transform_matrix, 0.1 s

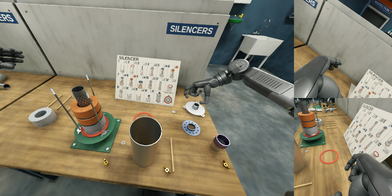R 472 -352 168, -37 43 -83, 79 62 -3, 36, tips 16 12 111, 15 81 112, 6 44 74, -10 40 66, -22 39 60. L 592 310 365, 31 -88 -35, -94 -34 0, 96, tips 15 16 121, 21 -110 122, 4 -111 123, -13 -110 120, -27 -107 101. Base. Head -14 31. Camera 167 -22 506, 72 -21 -66, -24 -97 4
right matrix: -0.497 0.786 -0.367 0.472 0.662 0.617 0.426 -0.352 0.561 -0.031 -0.827 0.168; gripper: 0.036; thumb: 0.016 0.012 0.111; index: 0.015 0.081 0.112; middle: 0.006 0.044 0.074; ring: -0.010 0.040 0.066; little: -0.022 0.039 0.060
left matrix: 0.118 -0.942 0.315 0.592 -0.329 -0.336 -0.882 0.310 0.937 0.000 -0.350 0.365; gripper: 0.096; thumb: 0.015 0.016 0.121; index: 0.021 -0.110 0.122; middle: 0.004 -0.111 0.123; ring: -0.013 -0.110 0.120; little: -0.027 -0.107 0.101
base: 0.000 0.000 0.000
head: -0.247 0.549

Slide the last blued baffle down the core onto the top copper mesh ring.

right matrix: -0.591 0.674 -0.444 0.453 0.560 0.739 0.375 -0.359 0.581 -0.027 -0.814 0.121; gripper: 0.035; middle: 0.006 0.043 0.074; little: -0.021 0.039 0.059
left matrix: 0.125 -0.939 0.320 0.593 -0.332 -0.343 -0.878 0.310 0.935 0.003 -0.355 0.366; middle: 0.004 -0.110 0.123; little: -0.029 -0.108 0.099
head: -0.245 0.549
